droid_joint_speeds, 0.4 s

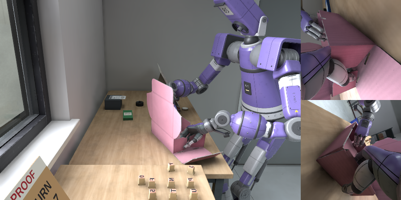R joints 31 35 -20 104 72 -61 -84, 461 -126 46, 47 15 -87, -8 99 13, 47, tips 15 14 125, 21 79 126, 4 74 125, -12 73 122. L joints 26 35 -36 115 21 -43 -57, 464 106 25, 74 18 -65, -12 98 14, 0, tips 15 -41 123, 18 -53 124, 4 -51 125, -13 -49 120. Torso joints 469. Base. Camera 945 968 569, -32 -90 -31, -95 33 2

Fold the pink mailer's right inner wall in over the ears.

[-0.04, -0.06, 0.05, -0.26, 0.24, 0.11, -0.36, 0.65, 0.002, 0.026, -0.003, 0.000, -0.017, -0.003, 0.000, 0.001, -0.002, 0.000, 0.000, 0.000, 0.00, 0.00, 0.00, 0.00, 0.00, 0.00, 0.00, 1.00, 0.000, 0.000, 0.000, -0.002, 0.003, -0.001, 0.000, 0.000, 0.000, 0.000, 0.000, 0.000, 0.000, 0.000, 0.000, 0.000]
